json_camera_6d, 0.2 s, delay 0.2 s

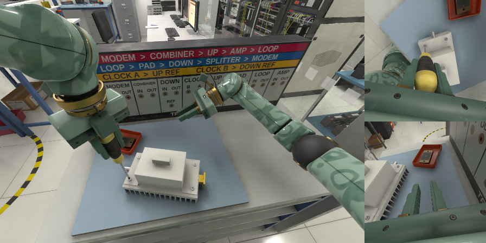R -4 -22 546, -86 47 18, -22 -68 70, 20. L -158 59 331, 0 72 69, 63 -54 56, 29. Base. Head -7 44. Camera 492, 0 -72 -70
{"right": {"position": [-0.004, -0.022, 0.546], "rotation": [-0.454, -0.568, -0.686, -0.217, -0.676, 0.704], "gripper": 0.020}, "left": {"position": [-0.158, 0.059, 0.331], "rotation": [-0.775, -0.436, 0.457, 0.632, -0.540, 0.556], "gripper": 0.029}, "base": [0.000, 0.000, 0.000], "head": [-0.124, 0.770]}

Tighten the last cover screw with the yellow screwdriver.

{"right": {"position": [-0.004, -0.022, 0.546], "rotation": [-0.454, -0.569, -0.686, -0.217, -0.676, 0.704], "gripper": 0.020}, "left": {"position": [-0.158, 0.062, 0.336], "rotation": [-0.685, -0.503, 0.527, 0.729, -0.473, 0.495], "gripper": 0.000}, "base": [0.000, 0.000, 0.000], "head": [-0.124, 0.770]}
